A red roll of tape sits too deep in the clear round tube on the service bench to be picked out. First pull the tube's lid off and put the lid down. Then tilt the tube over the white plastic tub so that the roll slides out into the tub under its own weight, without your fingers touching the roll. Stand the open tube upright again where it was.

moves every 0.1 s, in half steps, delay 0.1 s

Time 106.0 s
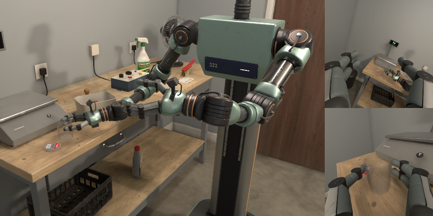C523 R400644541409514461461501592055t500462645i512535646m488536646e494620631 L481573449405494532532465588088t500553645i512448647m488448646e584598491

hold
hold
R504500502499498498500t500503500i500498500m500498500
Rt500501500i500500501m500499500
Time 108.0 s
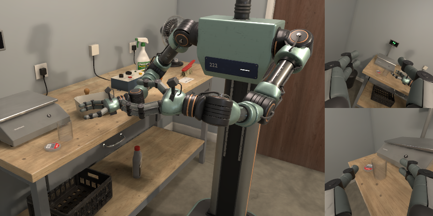C523 R420631550409515460460502592094t500444646i512555647m488555647e493609649 L481573449405494532532465588088t500553645i512448647m488448646e584598491

hold
hold
hold
hold
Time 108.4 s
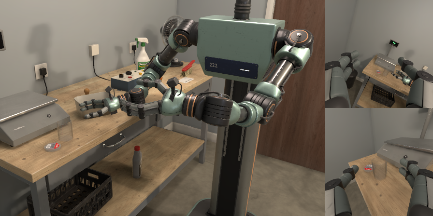C523 R420631550409515461460502592094t500444646i512555647m488555647e493609649 L481573449405494532532465588088t500553645i512448647m488448646e584598491

hold
hold
hold
hold
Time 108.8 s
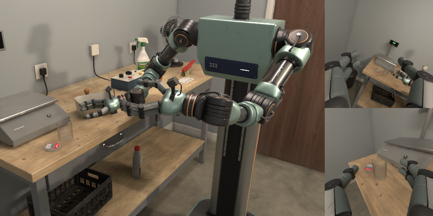C523 R420631550409515461460502592094t500444646i512555647m488555647e493609649 L481573449405494532532465588088t500553645i512448647m488448646e584598491

done
